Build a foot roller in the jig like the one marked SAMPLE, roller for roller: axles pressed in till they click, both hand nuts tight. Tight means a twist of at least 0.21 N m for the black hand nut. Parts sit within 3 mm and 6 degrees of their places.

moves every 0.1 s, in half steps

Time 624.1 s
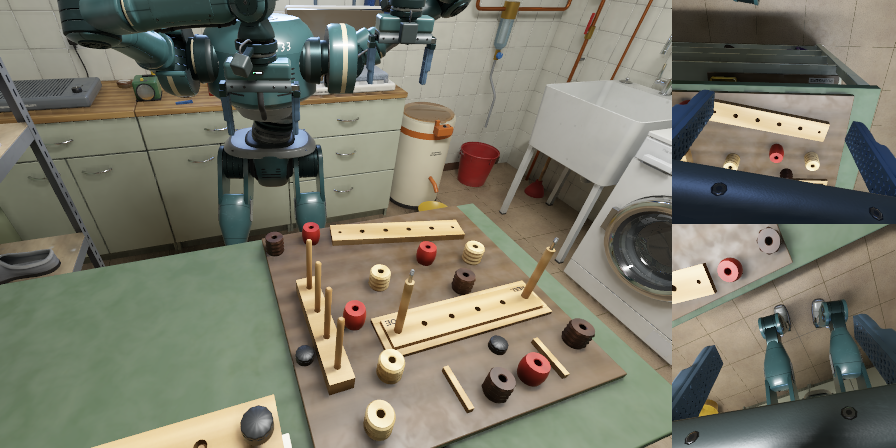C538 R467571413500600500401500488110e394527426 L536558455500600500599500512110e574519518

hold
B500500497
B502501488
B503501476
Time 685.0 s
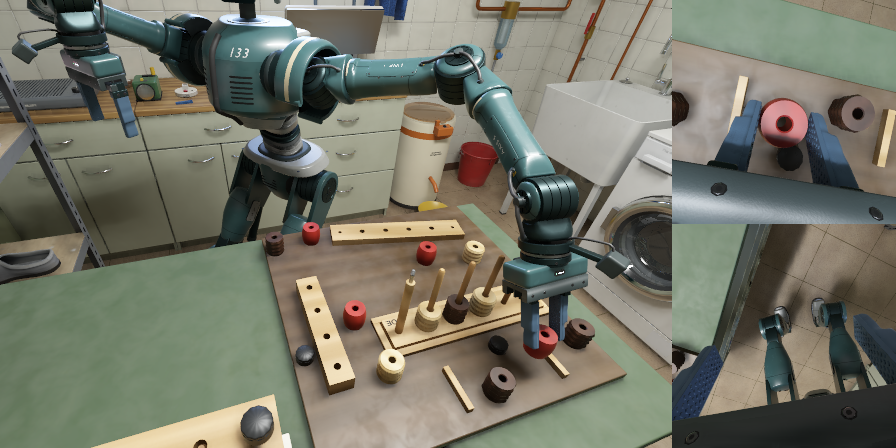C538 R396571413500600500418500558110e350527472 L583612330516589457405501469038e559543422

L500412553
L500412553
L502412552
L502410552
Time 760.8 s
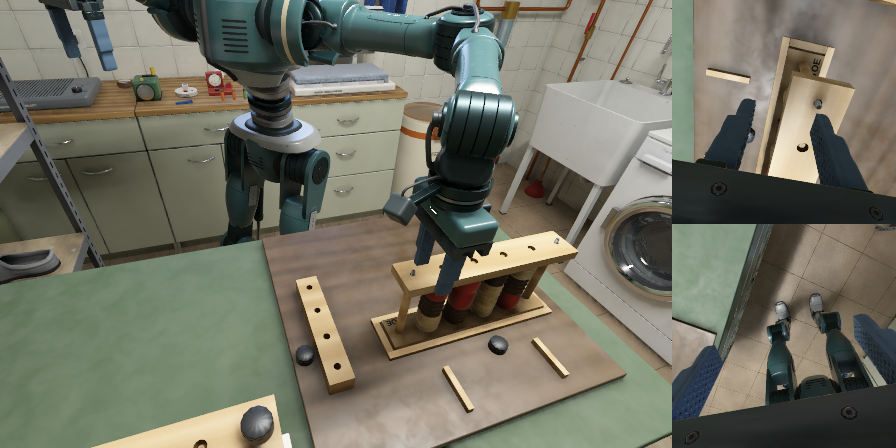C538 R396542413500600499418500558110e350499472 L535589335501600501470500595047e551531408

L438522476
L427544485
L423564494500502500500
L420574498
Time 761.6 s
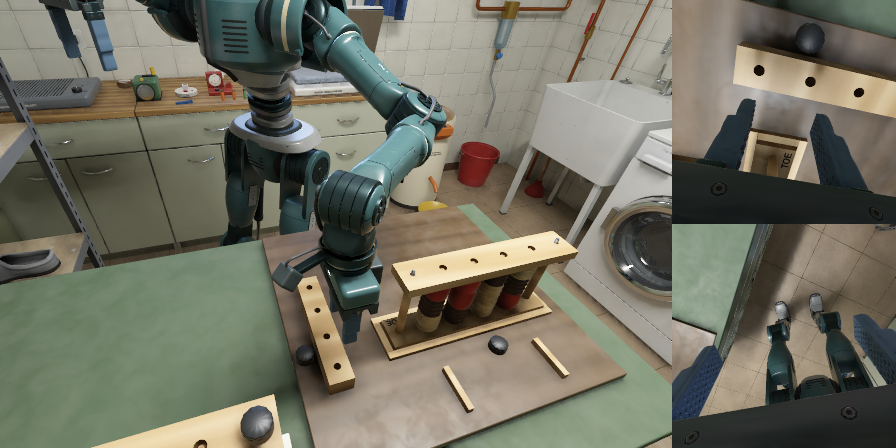C538 R396542413500600500418500558110e350499472 L504613331502600500470500595047e535560399

L432564498
L451546498
L469528499
L488512500
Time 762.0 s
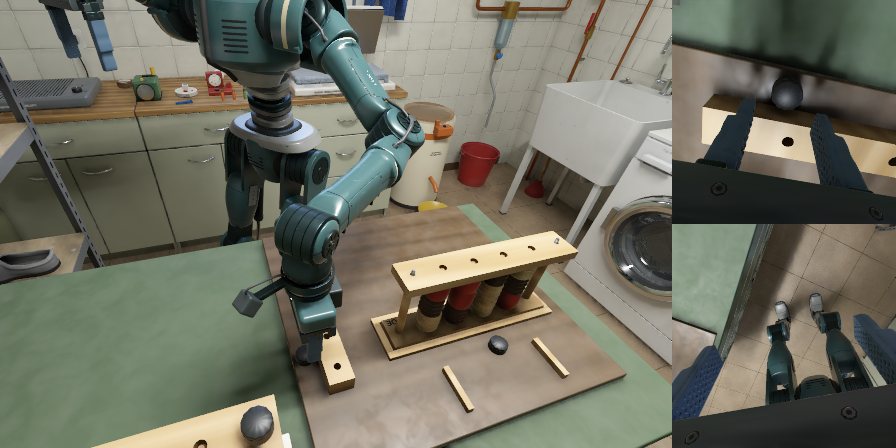C538 R396542413500600500418500558110e350499472 L493623331502600500470500595047e527566397

L497504499
hold
L500500500
L498508501
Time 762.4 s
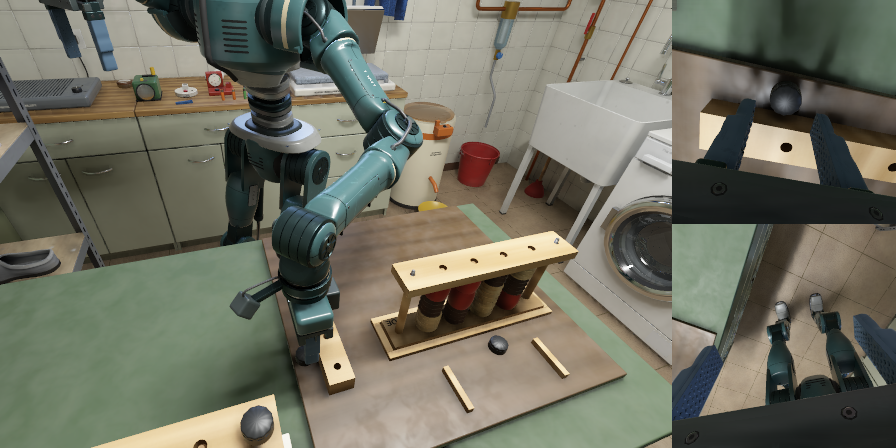C538 R396542413500600500418500558110e350499472 L493624331502600500470500595047e527566397

L496524500500498500500
L495538499
L495542499
L497534499500500500460e487518505
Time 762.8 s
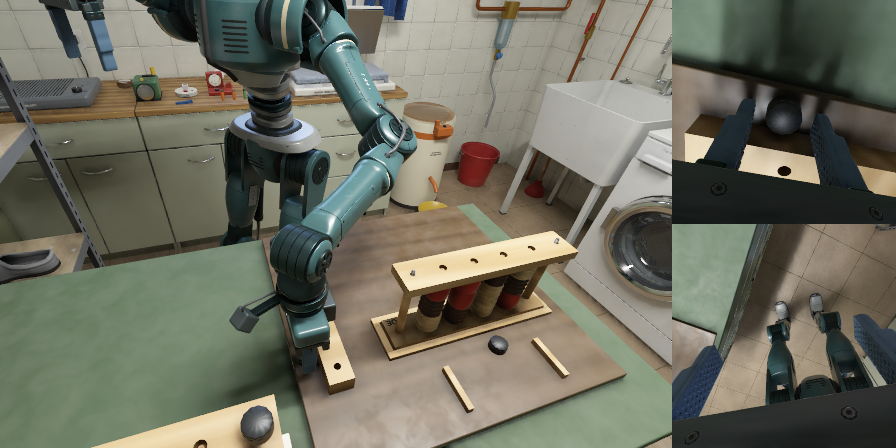C538 R396542413500600500418500558110e350499472 L492631331502600500469500595047e524568397

L500520500500500500460
L500506500501500502460
L502500499500500500466
hold
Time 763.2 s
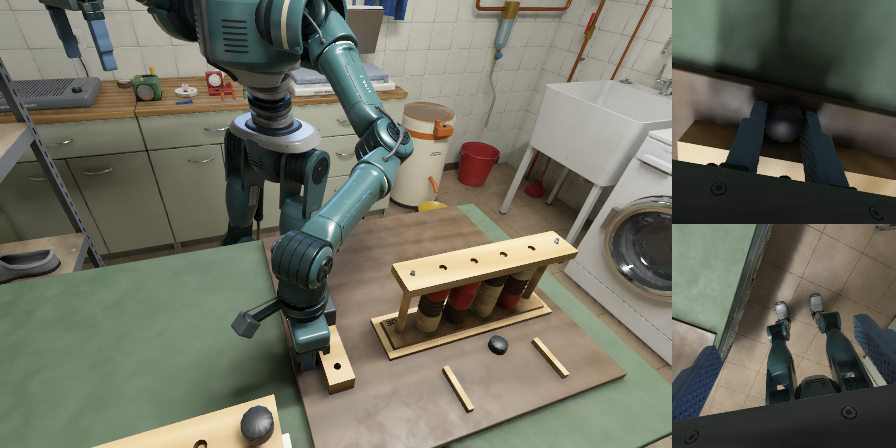C538 R396542413500600500418500558110e350499472 L492633331501600501469500595028e523570398

hold
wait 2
L500478500500498500500
L503452501500494500500
L505424501498476501500
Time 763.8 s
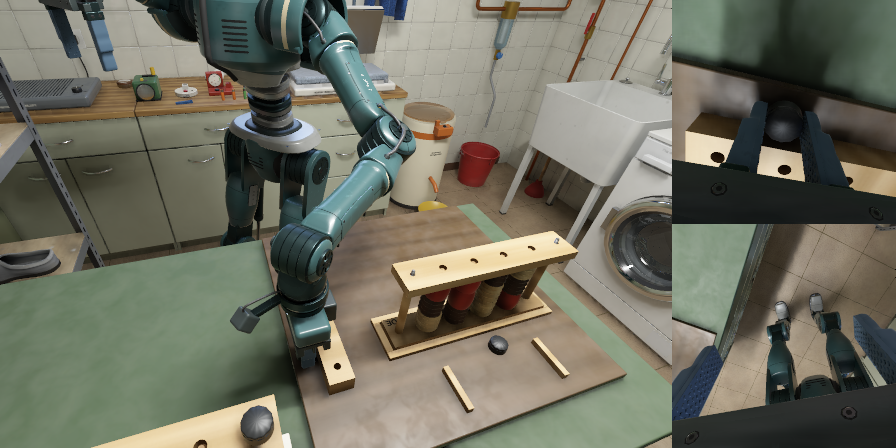C538 R396542413500600500418500558110e350499472 L492628331502600500467500594028e525568398

L509412504500456500500
L516406504500438500500
L520408507500430500500
L521410509500426500500
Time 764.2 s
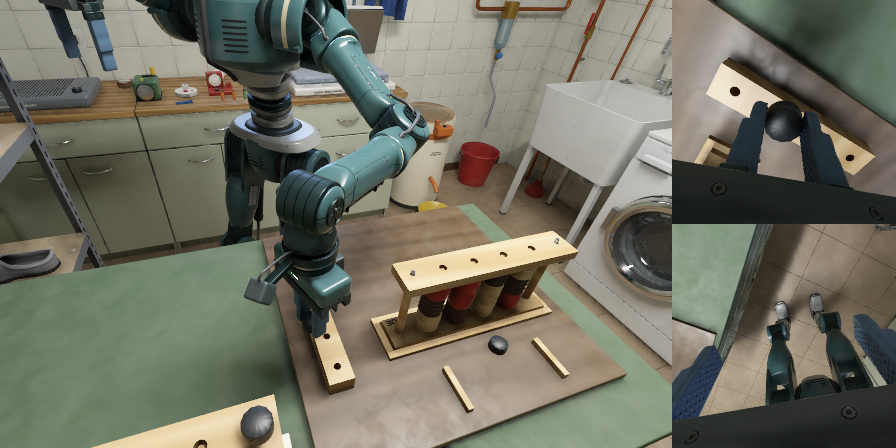C538 R396542413500600500418500558110e350499472 L495609332501600500433501574028e530563397

L520408507500424500500e518464494
L520410507501424502500e521452492
L522412506500422500500e527438494
L531426510500424500500e533436502
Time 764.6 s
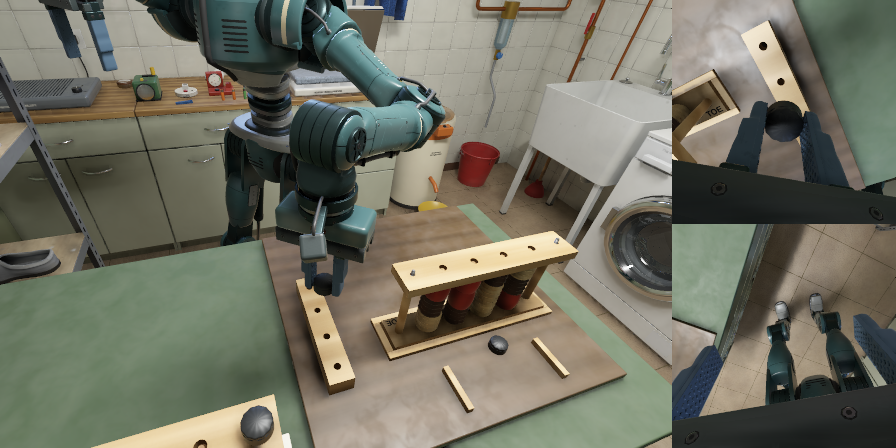C538 R396542413500600500418500558110e350499472 L499590333502600500404502528028e534553396

L541440511500428500500e534450511
L544464512500440500500
L539484512500456500500
L536496510500466500500
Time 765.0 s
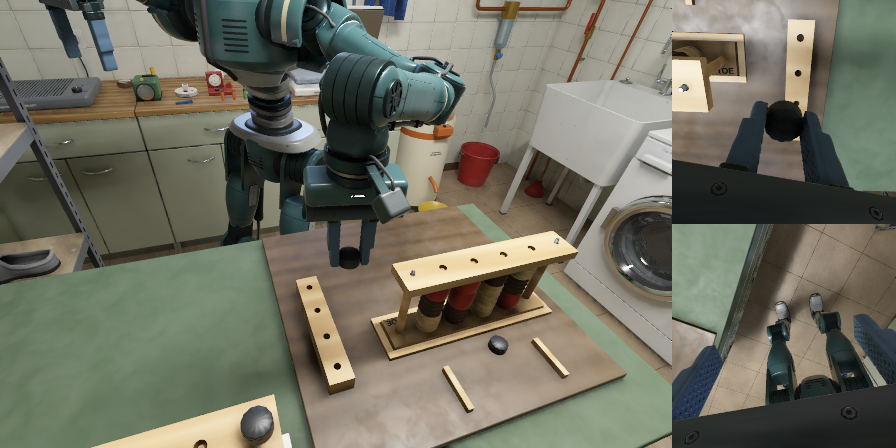C538 R396542413500600500418500558110e350499472 L507582335502600500401502485028e541545399

L537498511500468500500
L550500515501456502500
L567500519500444500500
L575498522500438500500
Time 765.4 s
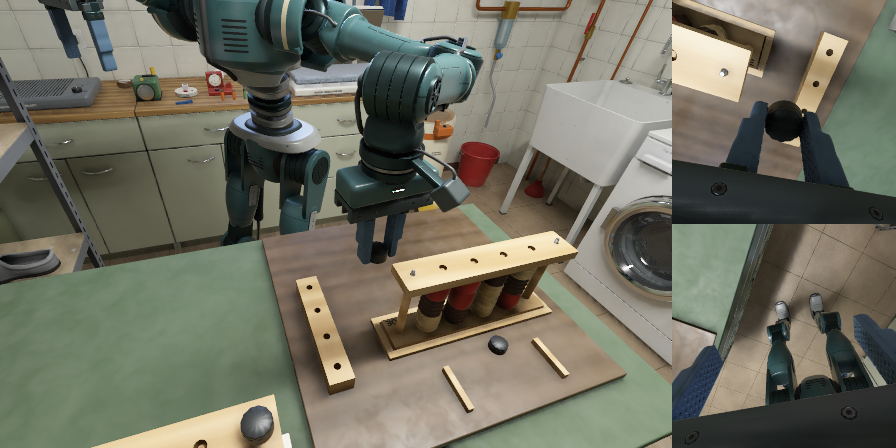C538 R396542413500600500418500558110e350499472 L518582338502600500411502455028e549536406

L572498521500440500500
L556498516500452500500
L537498511500468500500
L518500503500484500500
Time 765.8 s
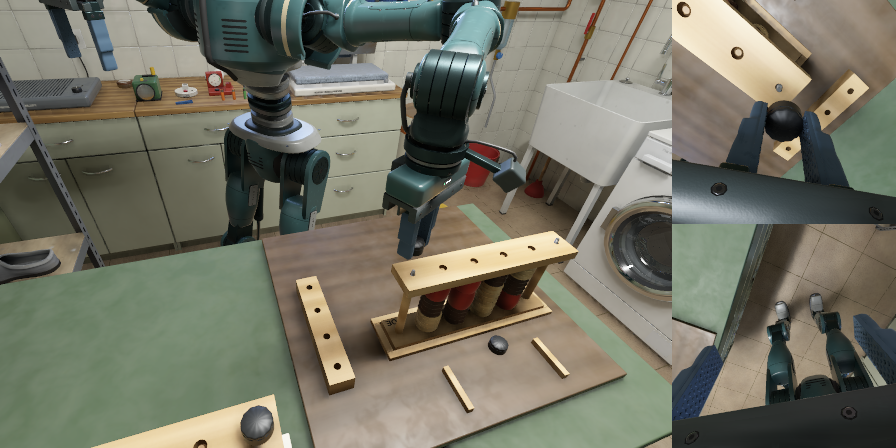C538 R396542413500600499418500558110e350499472 L530581342502600500431501427028e553519412

L507500500
hold
hold
L502516499
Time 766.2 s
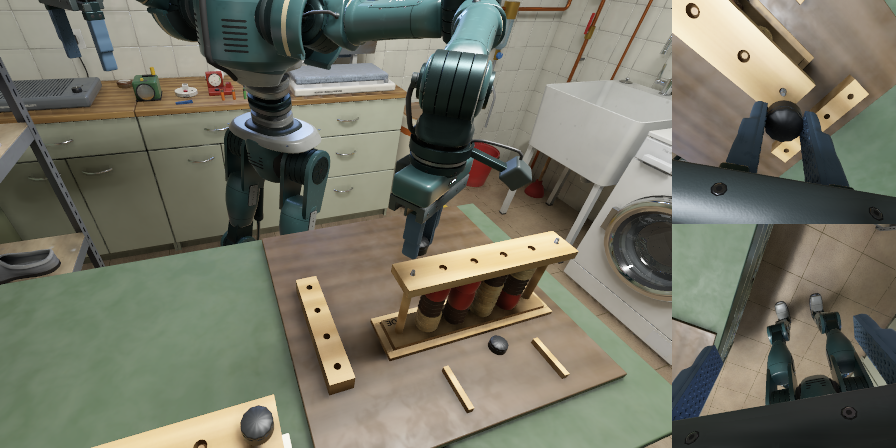C538 R396542413500600500418500558110e350499472 L531581342502600500433501425028e553518413

L503532498
L504540500
L504538500
L503530501
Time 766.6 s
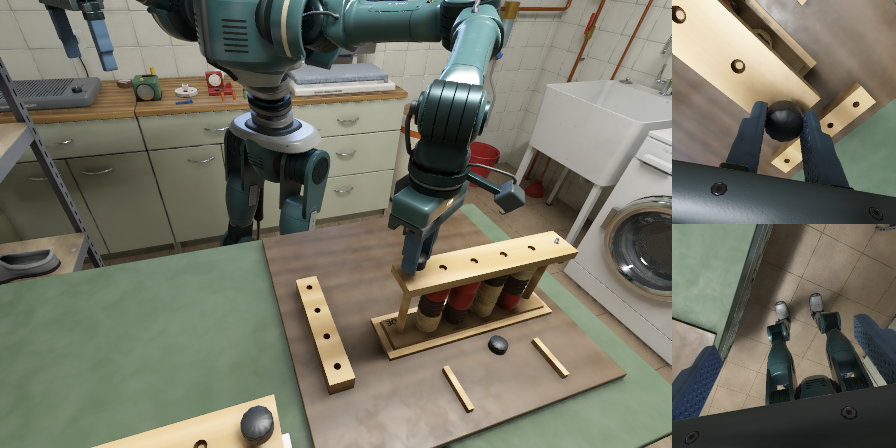C538 R396542413500600500418500558110e350499472 L532589342502600500433501426028e553520412

L502524499
L500518500
L500516500500504500500
L500510500500530500500
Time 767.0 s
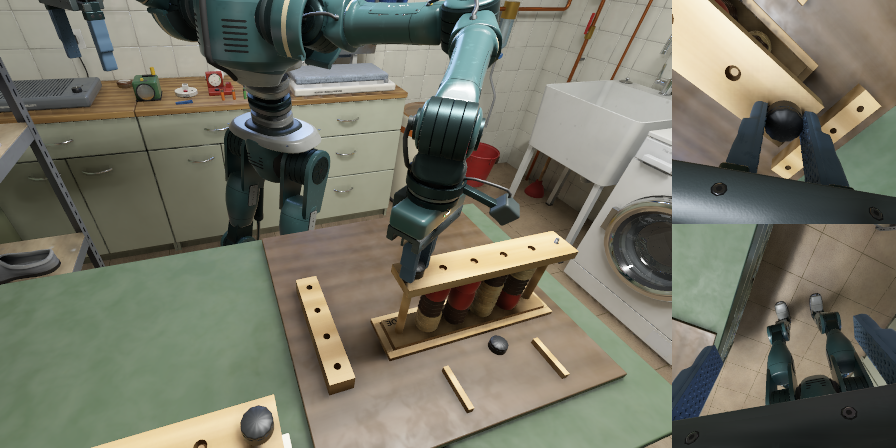C538 R396542413500600499418500558110e350499472 L532593342502600500431501428028e553521411

L500504500500560500500
L500502500502586499500
L500502500502602499500
L500502500502608499500
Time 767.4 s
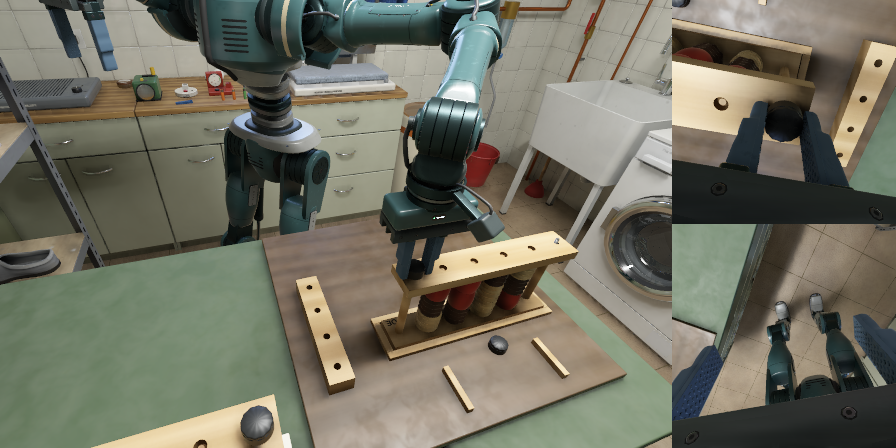C538 R396542413500600499418500558110e350499472 L532593342502600500402501482028e553521411

L502502499502612499500
L503502501502612499500
L503502501502610499500
L503502501502610499500
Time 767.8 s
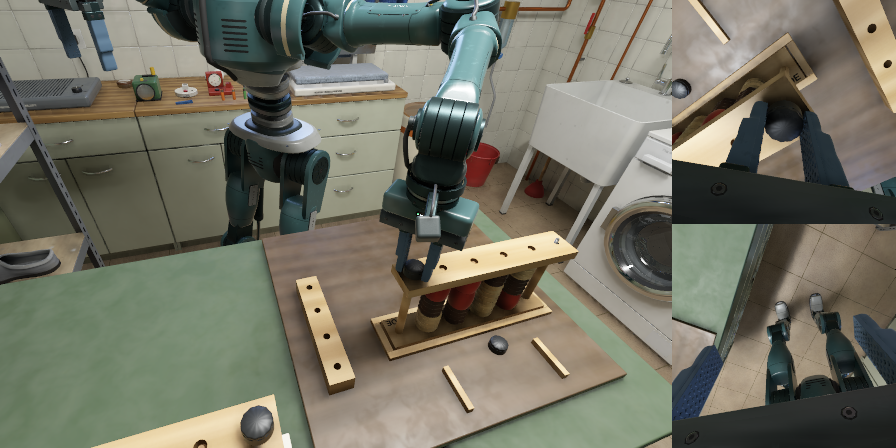C538 R396542413500600499418500558110e350499472 L531593342501600500419501558028e553521412

L502502499502610499500
L502502499501610497500
L503502501501610497500
L503502501502610499500
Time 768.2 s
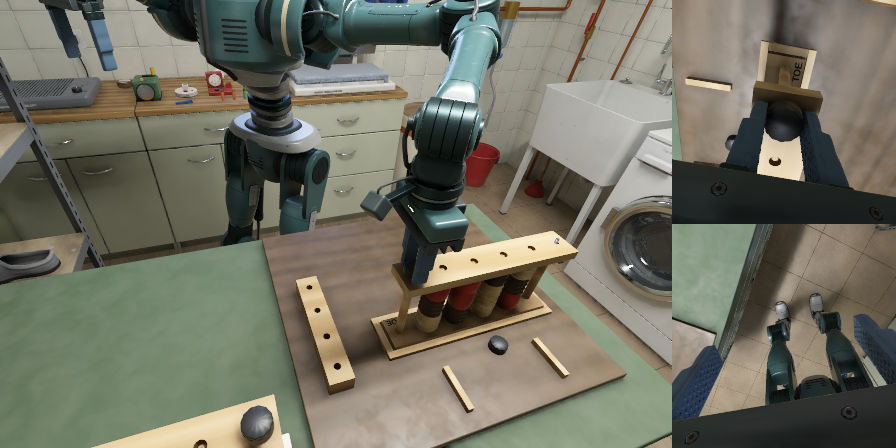C538 R396542413500600499418500558110e350499472 L531593342501600500484500599028e553522412

L502500499502610499500
L502500499502612499500
L503502501502612499500
L503502501502610499500
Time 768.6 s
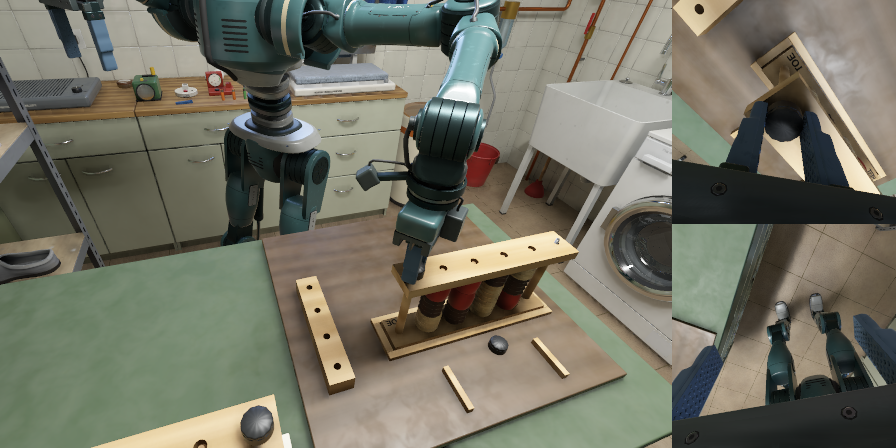C538 R396542413500600499418500558110e350499472 L531593342501600500559499581028e553522412

L503500501501610497500
L502500499501610497500
L502500499501608497500
L502500499501600497500
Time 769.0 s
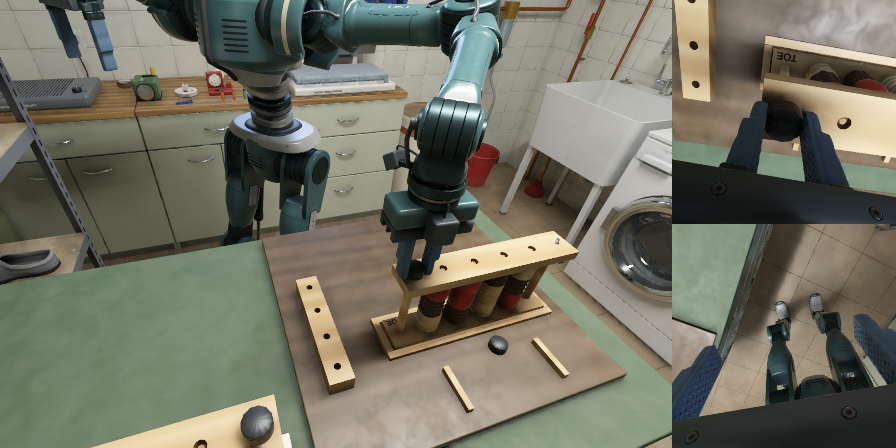C538 R396542413500600499418500558110e350499472 L532593342500600500599500516028e553522412

L502500499501584497500
L502500499501552497500
hold
hold
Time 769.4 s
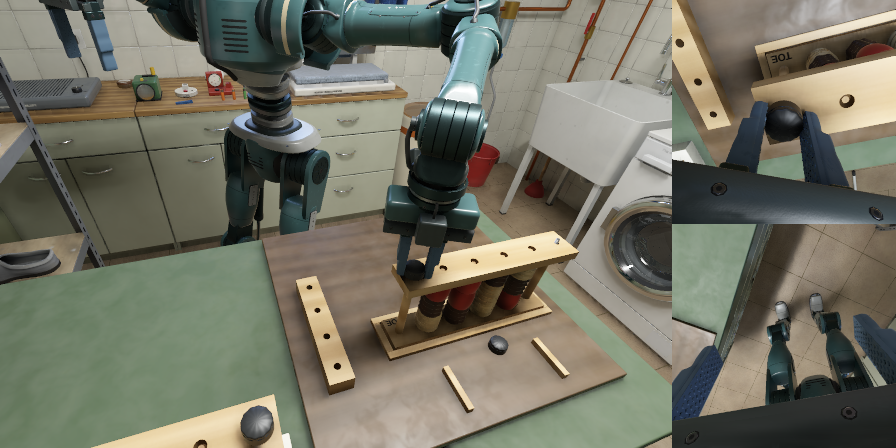C538 R396542413500600499418500558110e350499472 L532593342500600501599500485028e553522412

hold
L500500500499486498511
L500500500500466500500
L499500503502432499500e502504503
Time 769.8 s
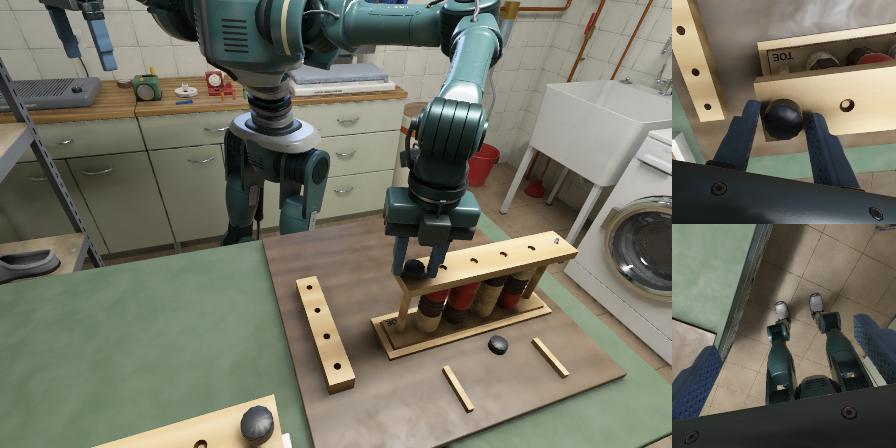C538 R396542413500600500418500558110e350499472 L532593342500600501600500502039e553522412

L499500503502402499500
L498500501500388500500
L500500500500384500500
L500500500500386500500
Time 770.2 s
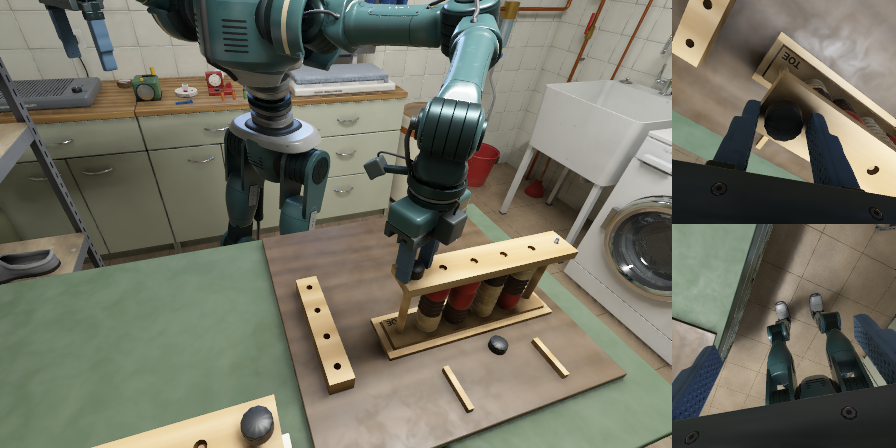C538 R396542413500600500418500558110e350499472 L532593342500600501569499573039e553522412

L500500500500384500500
L500500500500386500500
L500500500500384500500
L500500500500384500500
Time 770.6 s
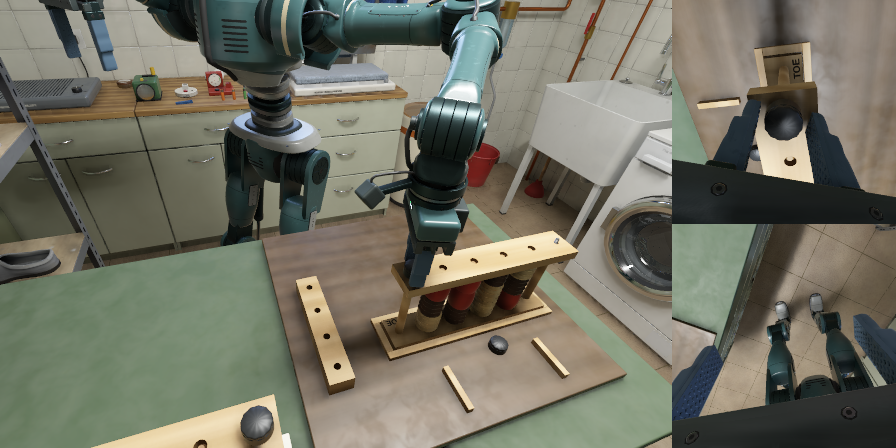C538 R396542413500600499418500558110e350499472 L532593342501600500493500600039e553521412

L500500500500386500500
L500500500500384500500
L500500500500384500500
L499500498500384500500e501506502
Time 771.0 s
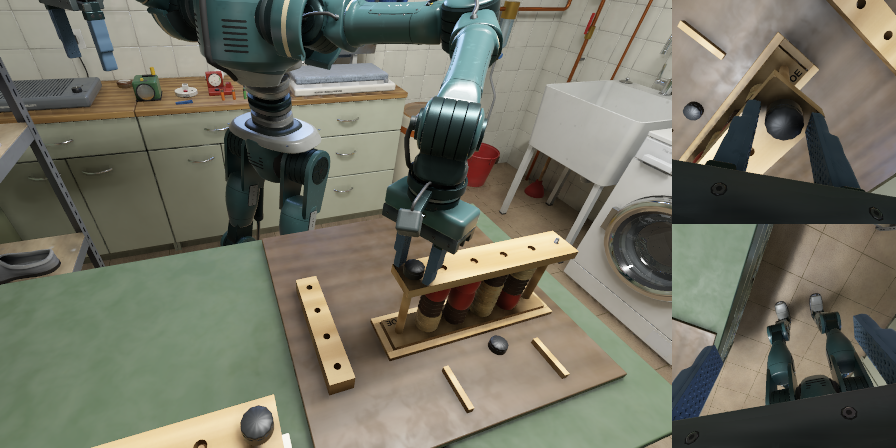C538 R396542413500600500418500558110e350499472 L532593342501600500422500563039e553521412

L500500500500384500500
L500500500500384500500
L500500500502384499500
L498500501500384500500
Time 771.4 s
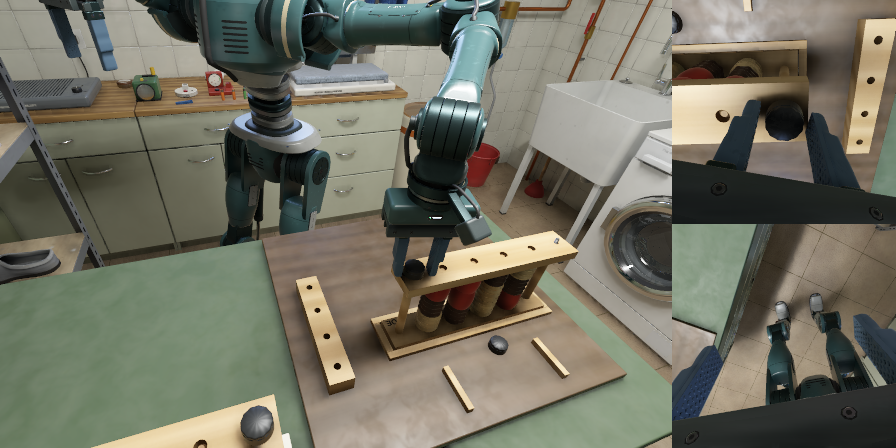C538 R396542413500600499418500558110e350499472 L532593342501600501401501485039e553521412

L500500500500384500500
L500500500500384500500
L500500500500382500500
L500500500500382500500
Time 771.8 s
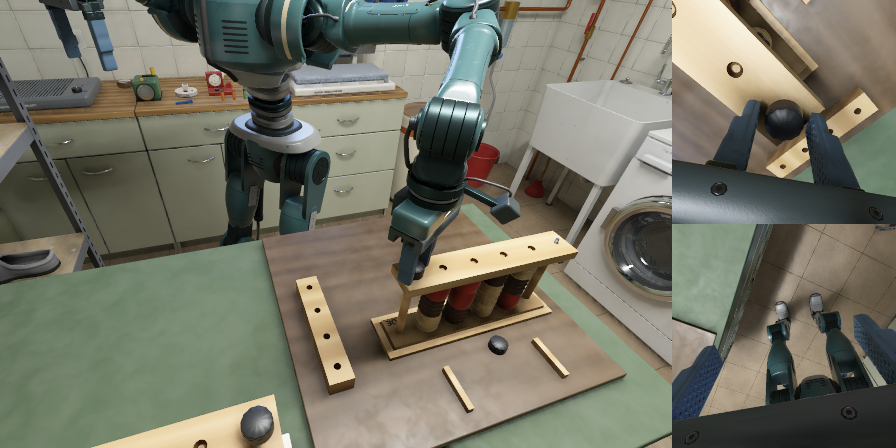C538 R396542413500600500418500558110e350499472 L532593342501600500445501417039e553521412

L500500500500384500500
L500500500500384500500e501506497
L500500500500384500500
L500500500500384500500
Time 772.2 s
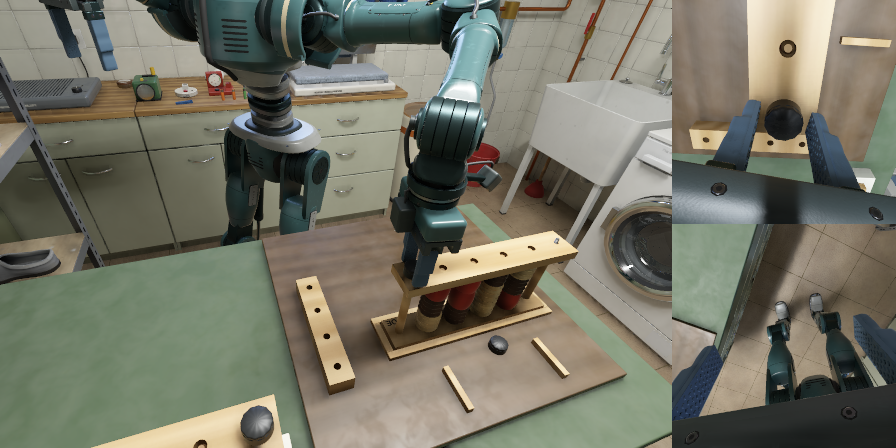C538 R396542413500600500418500558110e350498472 L532593342501600500525500403039e553521412

L500500500502388499500
L500500500500398500500
L500502500500416500484
L500500500500462500500
